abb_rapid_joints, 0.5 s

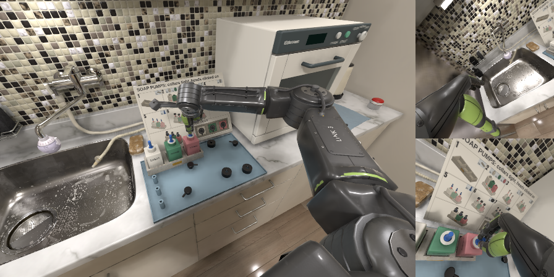R joints 93 41 -93 96 55 -82 80, 585 -218 1000, 1 -2 -100, 92 -39 2, 0, tips 15 38 124, 24 53 125, 6 54 125, -10 43 56, -22 41 51. L joints 11 107 31 102 106 -91 20, 363 422 1268, 0 0 -100, -100 0 0, 96, tips 15 12 123, 21 -106 124, 4 -106 125, -13 -107 122, -28 -104 102. Torso joints 426. Base. Head -28 41. Camera 97 -38 1404, 66 -35 -66, -47 -88 0
T_ROB_R: MoveAbsJ [93.5,41.4,-93.2,95.7,54.7,-81.9,80.4], vmax, fine, tool0;
T_ROB_R: g_MoveTo 0.0;
T_ROB_R: Set_thumb [15.2,38.4,124.4];
T_ROB_R: Set_index [24.2,52.5,125.5];
T_ROB_R: Set_middle [6.3,54.3,125.5];
T_ROB_R: Set_ring [-9.9,42.8,55.6];
T_ROB_R: Set_little [-21.7,41.5,50.6];
T_ROB_L: MoveAbsJ [10.9,106.9,31.1,102.0,105.7,-90.6,20.3], vmax, fine, tool0;
T_ROB_L: g_MoveTo 96.0;
T_ROB_L: Set_thumb [15.0,12.0,123.1];
T_ROB_L: Set_index [21.1,-105.6,124.2];
T_ROB_L: Set_middle [4.0,-106.2,125.3];
T_ROB_L: Set_ring [-12.6,-106.9,121.5];
T_ROB_L: Set_little [-28.1,-104.4,102.2];
Set_torso [426.4];
Set_base [0.0,0.0,0.0];
Set_head [-28.0,41.1];

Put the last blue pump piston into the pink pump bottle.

T_ROB_R: MoveAbsJ [93.3,41.4,-93.3,95.9,54.5,-81.8,80.7], vmax, fine, tool0;
T_ROB_R: Set_thumb [15.2,37.8,124.4];
T_ROB_R: Set_index [24.2,53.1,125.5];
T_ROB_R: Set_middle [6.3,54.8,125.5];
T_ROB_R: Set_ring [-10.0,43.1,55.4];
T_ROB_R: Set_little [-21.0,40.7,51.2];
